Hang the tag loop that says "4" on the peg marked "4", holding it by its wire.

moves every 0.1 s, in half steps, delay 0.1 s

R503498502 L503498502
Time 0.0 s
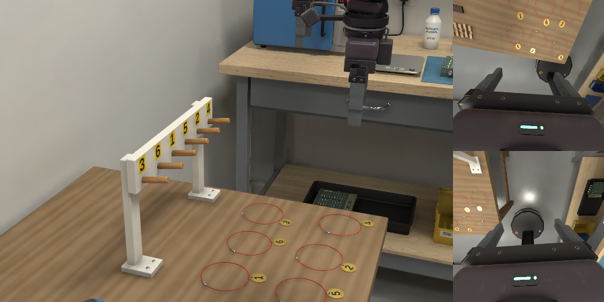C524 R547586608500600500526500596110e611505648 L555587484500600500526500596110e624500454

L503500500
L502504497502496501500
L503510492503492502500
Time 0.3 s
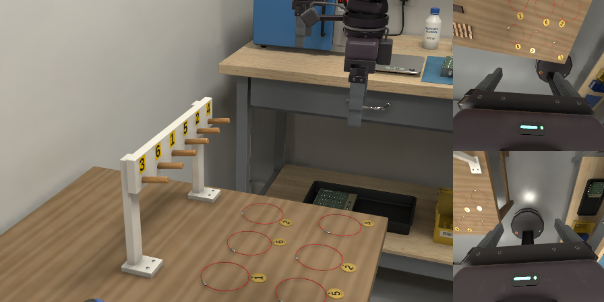C524 R547586608500600500527500596110e611505648 L555587484500600500526500596110e623500454

L502520487504488501500
L502532484506482502500e496538472
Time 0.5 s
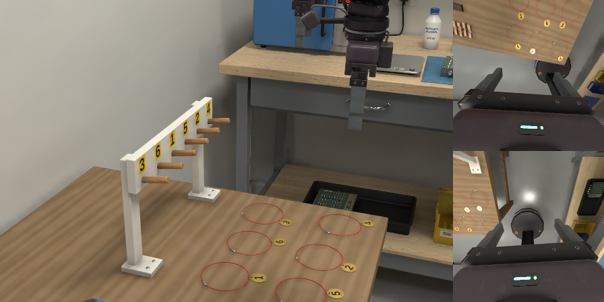C524 R547586608500600500527500596110e611505648 L555589482499600502522498597110e624503452

L502542484509478502500e498552463
R503500500 L505554486510476500500e496560462
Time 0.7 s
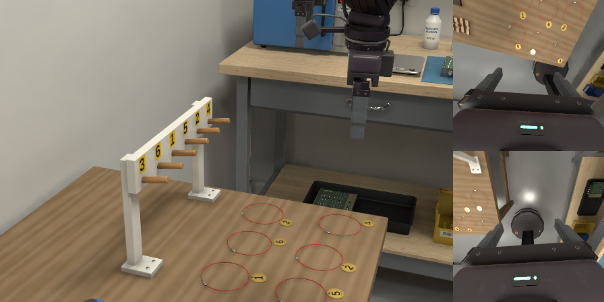C524 R547586608500600500526500596110e611505648 L555593480499600505515495599110e624509448

L506566495510474500500e493568462
L508576506511474498500e485578466
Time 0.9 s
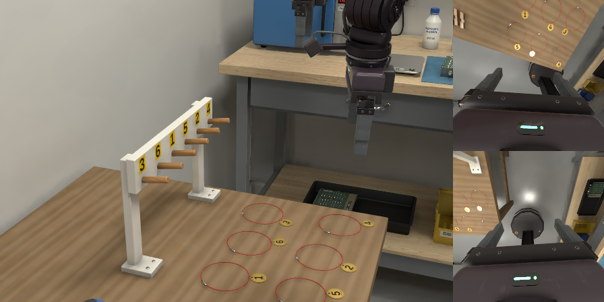C524 R547586608500600500526500596110e610505648 L555600479498600509505491599110e624516444

L508584519511476496500e478588469
L510590533510480493500e468596476
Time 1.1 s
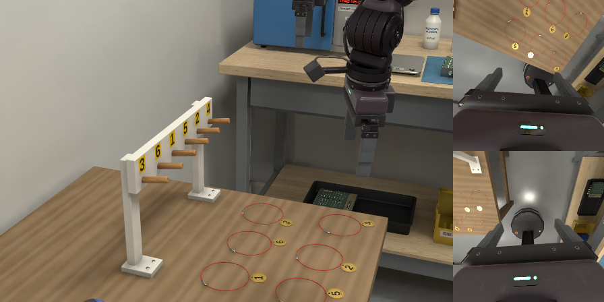C524 R547586608500600500526500596110e611505648 L556609480499599513495487599110e622525440

L511592548509484492500e463598482
L511592561504486491500e453596492
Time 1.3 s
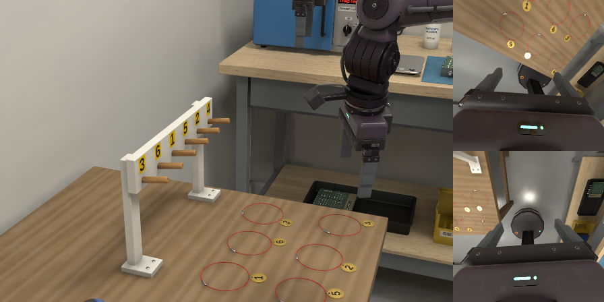C524 R547586608500600500526500596110e611505648 L556617483500599517489484598110e621531439

L513588575502492491500e442592504
L515580584500498493500e439590514
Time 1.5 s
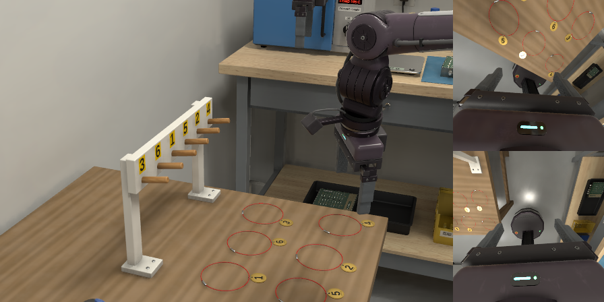C524 R547586608500600500527500596110e611505648 L557627489503598519483482597110e616541438

L515570586496502495500e435582523
L515562586492504497500e429566534
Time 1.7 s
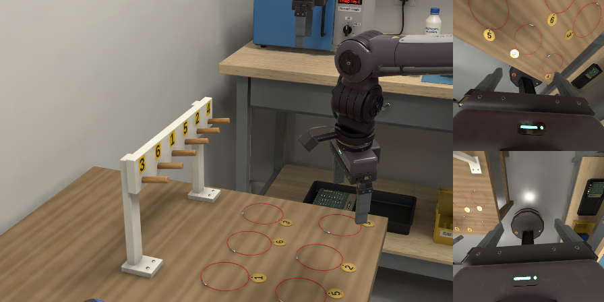C524 R547586608500600500527500596110e611505648 L559637498506598519481482597110e609551440

L512550584492508501500e425550543
R503498502 L513544575490512503500e433544545
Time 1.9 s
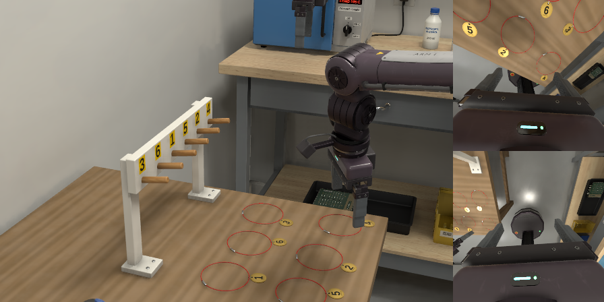C524 R547586608500600500526500596110e611505648 L560645510508598516483486598110e598560446

L512534564489512504500e438532546
L510526553488512506500e442522547
